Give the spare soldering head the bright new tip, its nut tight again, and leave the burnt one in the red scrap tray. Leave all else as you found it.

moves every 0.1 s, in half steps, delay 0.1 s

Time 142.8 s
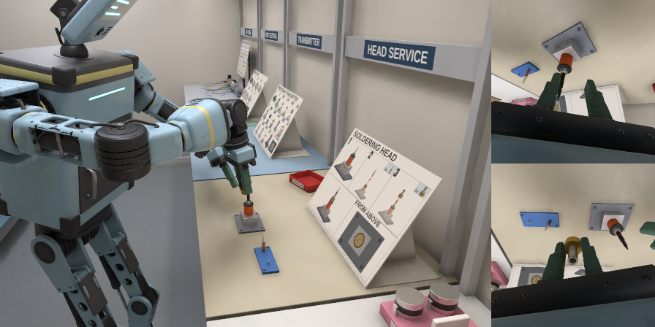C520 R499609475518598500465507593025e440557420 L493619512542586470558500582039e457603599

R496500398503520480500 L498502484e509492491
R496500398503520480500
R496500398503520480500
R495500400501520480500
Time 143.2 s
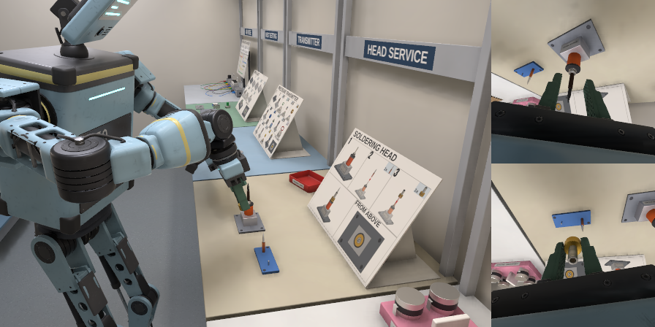C520 R497609453532595497481509598025e428558401 L493620508543585470557499582036e458603595

R496500407500518482500
R497500417502516484500
R498500439502512488500
R499500464499508492500
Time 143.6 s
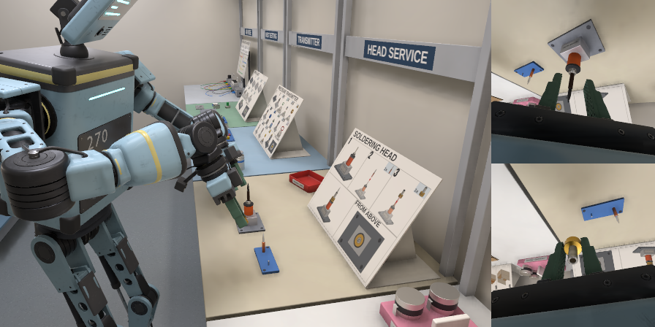C520 R496609433543590493495510599025e415559389 L493620508543585470557500582036e458603595

R500500484
R501500496500502498500
hold
hold
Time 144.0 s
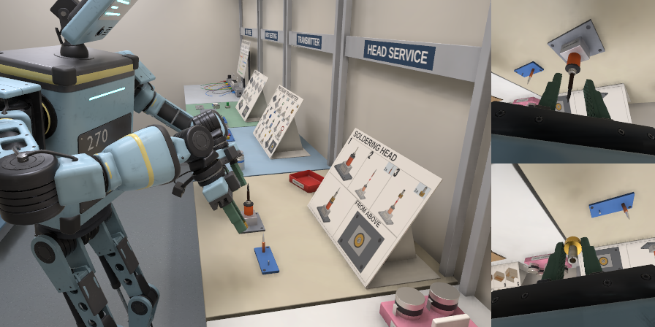C520 R496610430546588492498510599025e412560387 L493620509543585470557500582036e458603595

L505504497
L509506493500500500494
L516510488
L522514485500500500494
